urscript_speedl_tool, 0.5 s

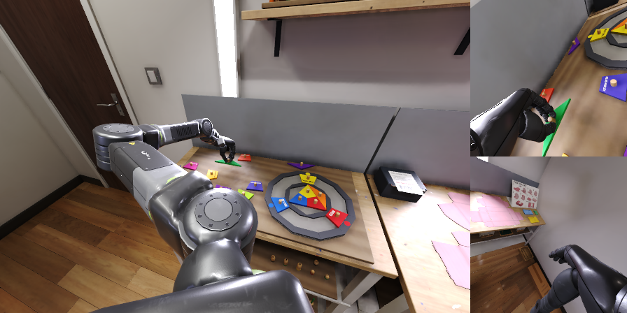R 367 30 -411, 0 100 0, 98 0 19, 96, tips 15 -12 123, 21 106 124, 4 106 125, -13 107 122, -28 104 102. L -57 497 661, 0 100 0, -76 0 -65, 5, tips 14 -36 124, 24 -56 126, 7 -56 125, -10 -41 63, -21 -39 57. Base. Head 79 36. Camera 582, -3 59 81, 100 5 0

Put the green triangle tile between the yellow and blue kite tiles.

speedl(in_tool([-0.001, 0.001, 0.000, 0.00, 0.00, 0.00]), a=5) # right
rq_move(0) # right
set_thumb([0.000, 0.000, 0.000]) # right
set_index([0.000, 0.000, 0.000]) # right
set_middle([0.000, 0.000, 0.000]) # right
set_ring([0.000, 0.000, 0.000]) # right
set_little([0.000, 0.000, 0.000]) # right
speedl(in_tool([0.170, -0.054, 0.001, -0.01, 0.01, -0.47]), a=5) # left
rq_move(255) # left
set_thumb([0.000, 0.000, 0.000]) # left
set_index([0.000, 0.000, 0.000]) # left
set_middle([0.000, 0.000, 0.000]) # left
set_ring([0.000, 0.000, 0.000]) # left
set_little([0.000, 0.000, 0.000]) # left
set_base([0.000, 0.000, 0.000])
set_head([0.00, 0.00])
